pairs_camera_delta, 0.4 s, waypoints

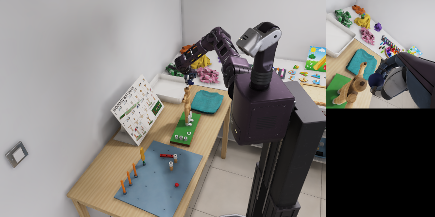R 155 -164 1710, 8 77 63, 56 -56 61, 25, tips 12 20 104, 20 58 105, 6 58 105, -9 36 47, -18 35 43. Base. Camera 1335, -8 -77 -63

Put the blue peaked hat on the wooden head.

position x=-12 y=+19 z=+21 rotation rx=+0.3 ry=+0.2 rz=-1.1 grip=-15 thumb thumb_x=+1 thumb_y=+10 thumb_z=-2 index index_x=-1 index_y=-6 index_z=-1 middle middle_x=-1 middle_y=-4 middle_z=-1 ring ring_x=+0 ring_y=+0 ring_z=+0 little little_x=+0 little_y=+0 little_z=+0 | base forward=+0 left=+0 turn_left=+0.0
